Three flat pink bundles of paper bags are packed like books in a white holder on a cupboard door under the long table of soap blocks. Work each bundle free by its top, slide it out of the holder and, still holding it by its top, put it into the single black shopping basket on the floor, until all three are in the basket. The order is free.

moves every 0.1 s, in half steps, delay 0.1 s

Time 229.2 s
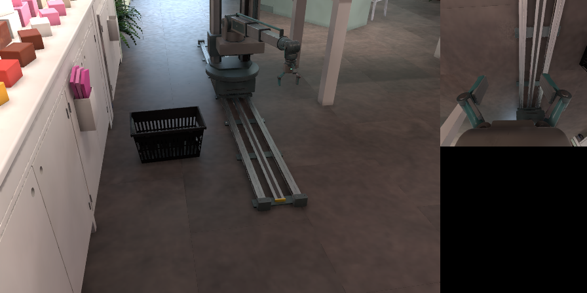C533 R600729774500600500401500484096e592674797

hold
B501500500
B505500500
B510500500
B516500500
B521500500
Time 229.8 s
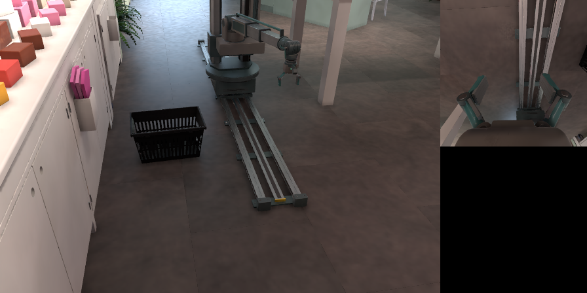C533 R601728771500600500401500484096e592674793

B526500500
B531500500
B535500500
B539500500
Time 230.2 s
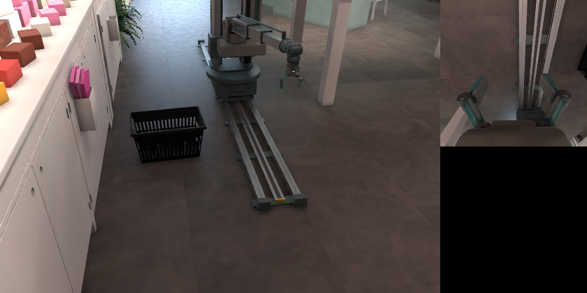C533 R603729759500600500401500484096e595674780

B543500501
B548500501
B552500500
B555500500
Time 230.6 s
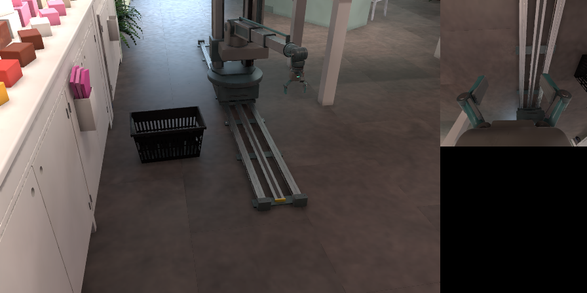C533 R606728740500600500401500484096e598674760

B558500500
B561500500
B564500500
B567500501
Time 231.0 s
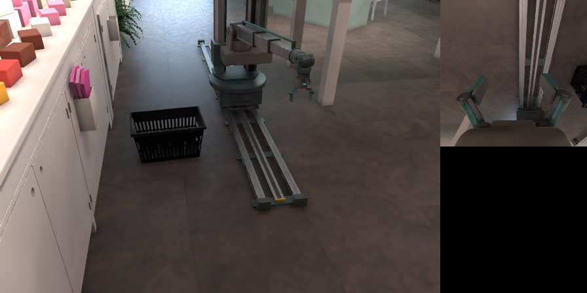C533 R610729717500600500401500484096e601674740

B569500501
B570500500
B571500500
B572500501
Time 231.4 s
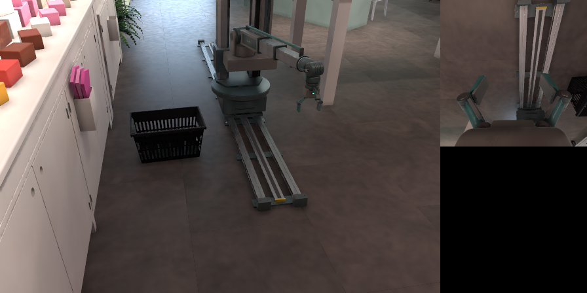C533 R615729687500600500401500483096e607674711

B573500501
B574500500
B574500500
B573500500
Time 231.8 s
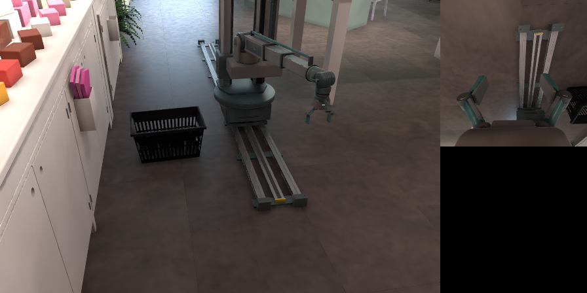C533 R622729652500600500401500483096e614674671

B572500500
B571499501
B569499501
B567500500
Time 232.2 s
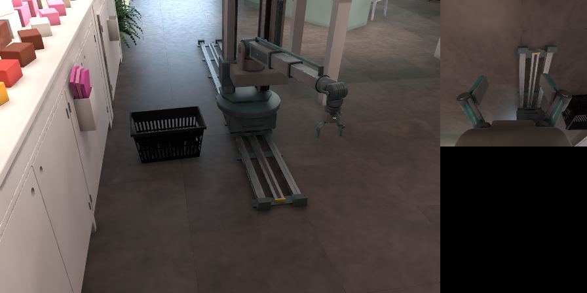C533 R627729620500600500401500483096e619674640

B565500500
B563500500
B560500500
B557500501
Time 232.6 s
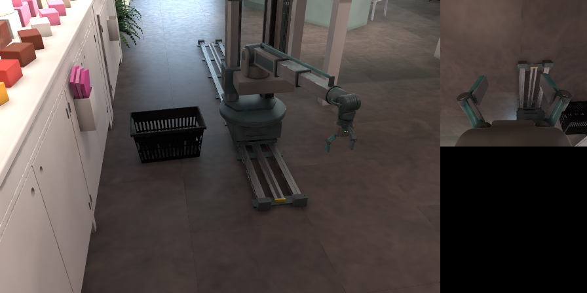C533 R632729592500600500401500483096e624674612

B554500501
B550499500
B546499500
B541500500
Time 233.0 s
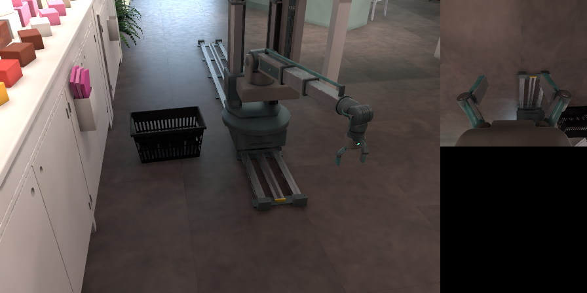C533 R636729569500600500401500483096e628674590

B537500500
B533500500
B528500500
B523500500
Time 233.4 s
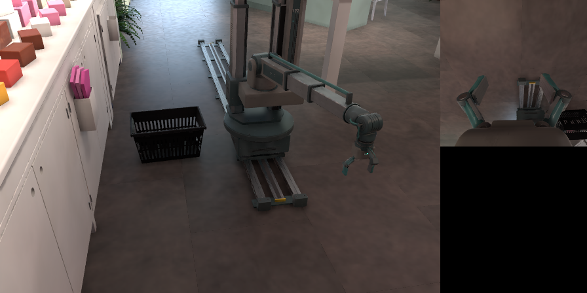C533 R639729554500600500401500483096e630674575

B518500500
B513500500
B508500500
hold
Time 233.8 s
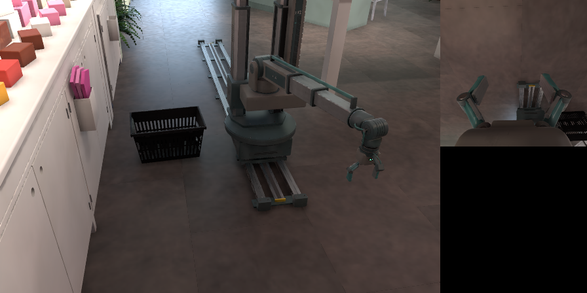C533 R640729546500600500401500483096e631674569

hold
hold
R500496500
R500484500e500484500
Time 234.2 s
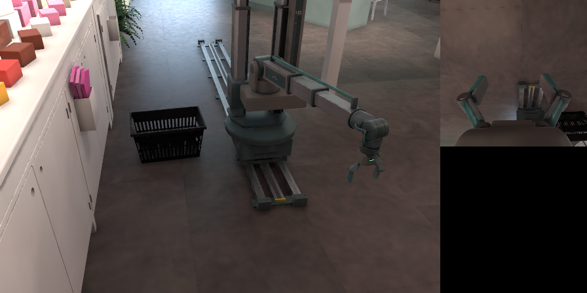C533 R640729546500600500401500483096e631674569

R500468500e500468500
R500450500e501450498
R500438500e500438500
R500434500e500434500
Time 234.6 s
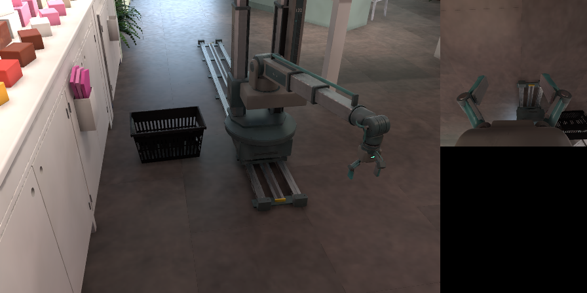C533 R640723546500600500401500483096e631666569

R500436500e499438498
R500442500e500442500
R500444500e500444500
R500444500e500444500
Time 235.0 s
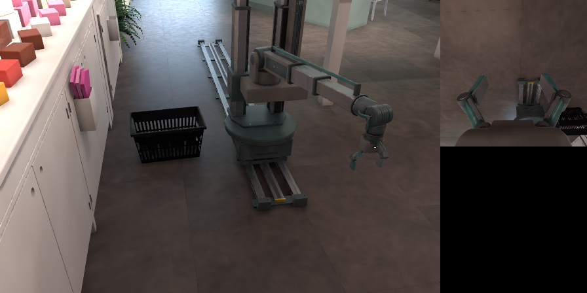C533 R640712546500600500401500483096e631656569

R500450500e500450500
R500464500e500462500
hold
hold
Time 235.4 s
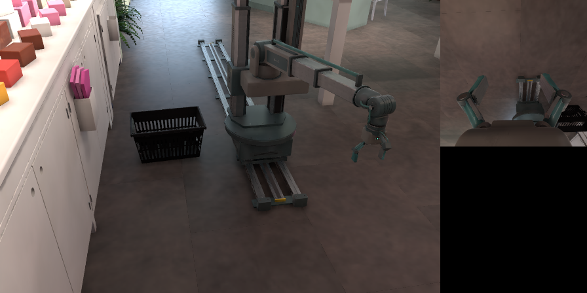C533 R640704546500600500401500483096e631649569

hold
hold
R481494508500500500460
R461490518500500500460
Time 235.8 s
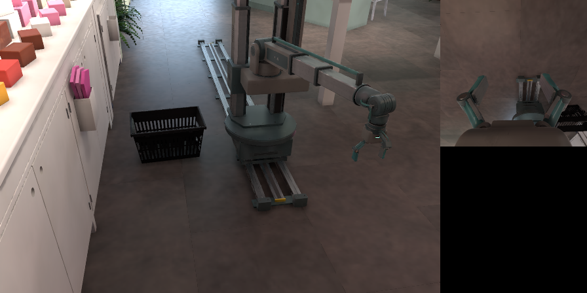C533 R640704546500600500401500483096e631649570

R430484533500500500460
R409478543501500502460
R390474551501500502460
R379472556501500502460
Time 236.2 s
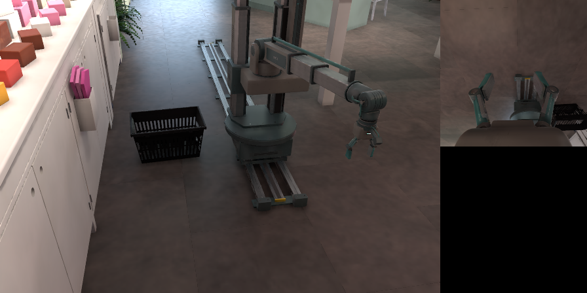C533 R628701552500600500401500483061e619646576

R373470558499500502472
R371470559
R371472559
R371472559501500502500
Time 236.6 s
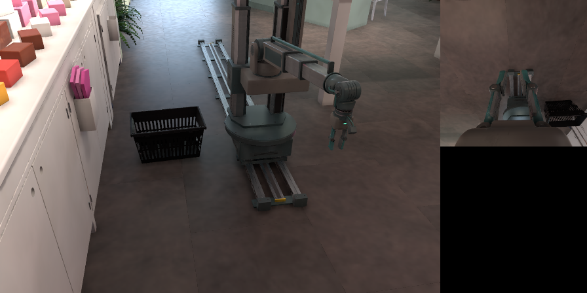C533 R607696562499600499401499483026e600642587

R372472560
R372472560
R371472559501500502500
R371470559
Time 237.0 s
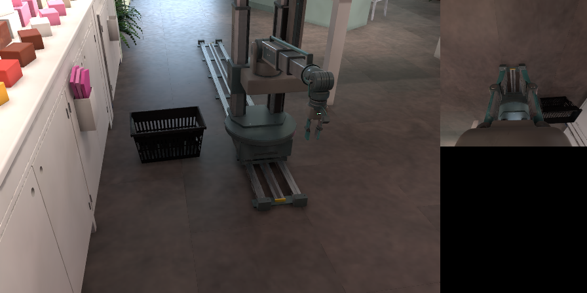C533 R585691572499600500401499483026e581638598

R371470559501500504500
R372472560
R373470558
R372470560499500502500
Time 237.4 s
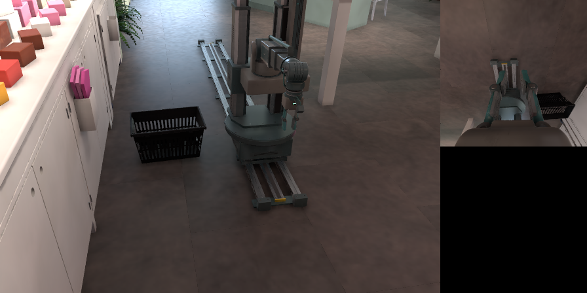C533 R564686582497600500402497483026e563634608

R371472559
R372472560
R373472558501500502500
R374472560501500504500
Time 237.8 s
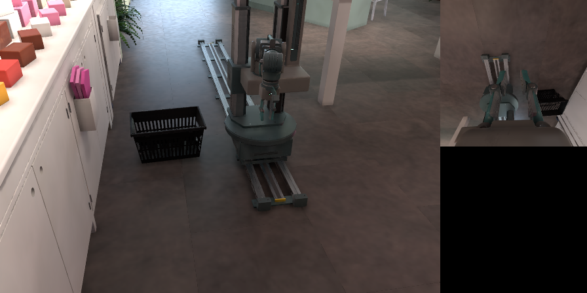C533 R542681593497600499402497483026e545630618

R371470559
R372470560
R372472560
R372472560501500502500
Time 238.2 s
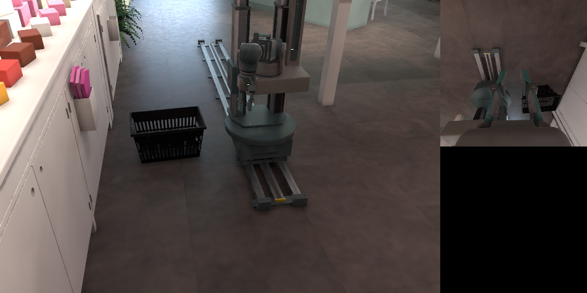C533 R520676603496600499402496483026e527626628

R371472559
R371472559499500504500
R373472558
R372470560
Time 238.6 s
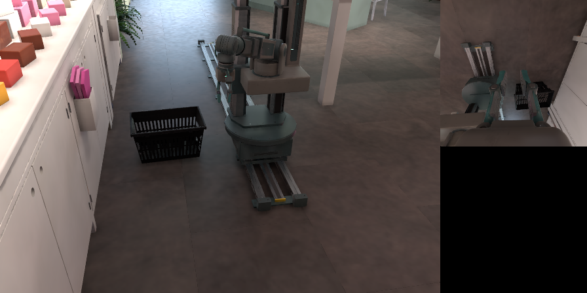C533 R499672613495600499402495483026e509622636

R371470559
R371472559
R371472559501500504500
R372472560
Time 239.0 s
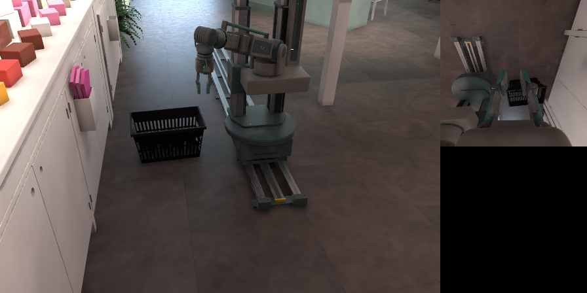C533 R477667623494600498402494483026e491618645

R372470560
R371470559
R371472559
R371472559501500502500
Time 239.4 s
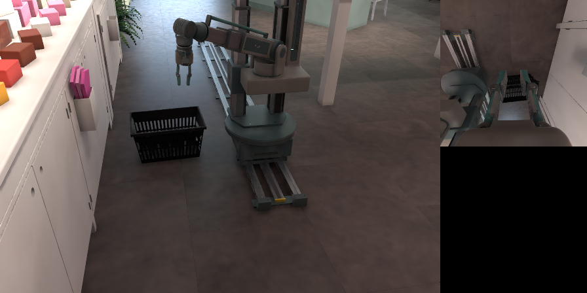C533 R455662634493600499402493483026e472613653

R372472560
R372470560499500504500
R372470560
R373470558
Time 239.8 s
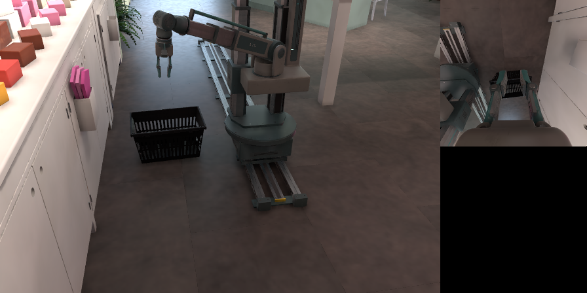C533 R434657644492600498402492483026e454609661

R371472559
R371472559
R372472560501500502500
R372472560
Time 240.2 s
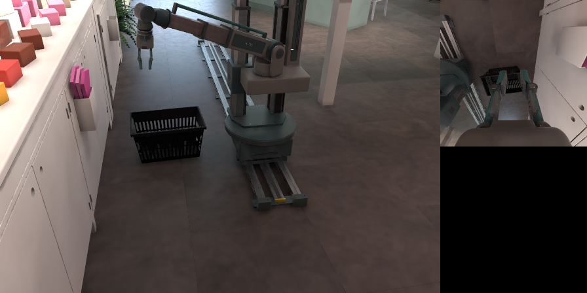C533 R412652654492600498402491483026e434604669

R371472557501500504500
R370476553
R374486541
R385496525
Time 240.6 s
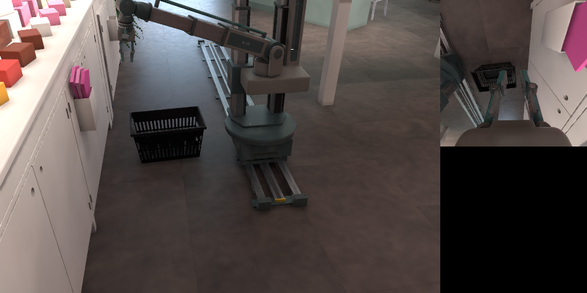C533 R390647664490600498402490482026e414600676

R407506511
R432510503
R460508499
hold
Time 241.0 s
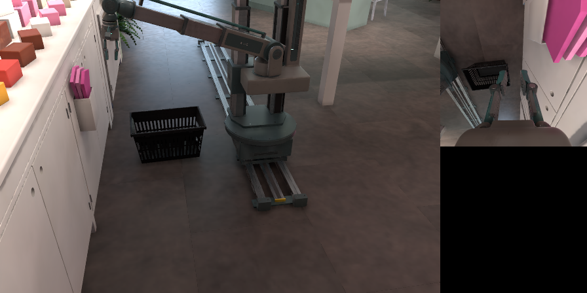C533 R375648667490600498402490482026e401600677

hold
hold
hold
R486500502
R468498505
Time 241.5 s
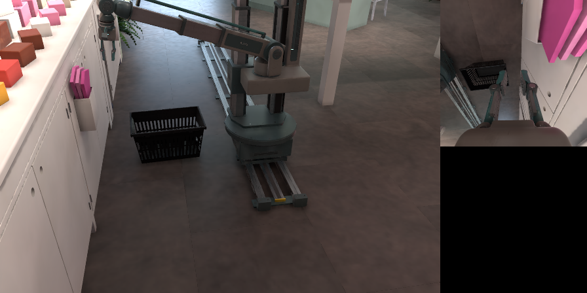C533 R373648666490599499402490482026e400600677

R448498509500502500500
R439498512
R434498511
R434502511
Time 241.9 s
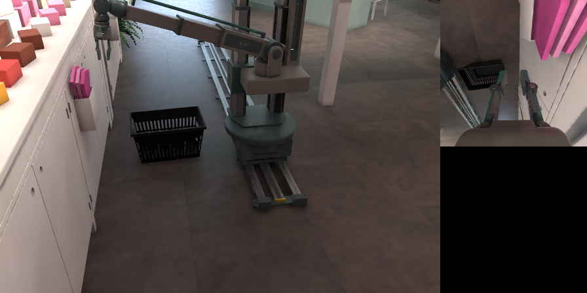C533 R365648668490599499402490483026e391600678

R434516503
R436534496
R441550490
R449556488
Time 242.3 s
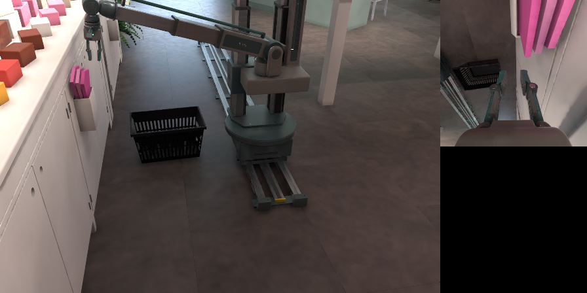C533 R354651668490600499402490483026e381603677

R464554483
R481546478
R497532474
R505520474
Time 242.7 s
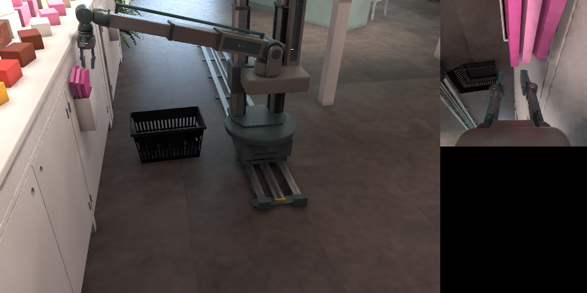C533 R348660665490600499402490483026e376611674

R513508482
R521504492
R523502500
R521500500
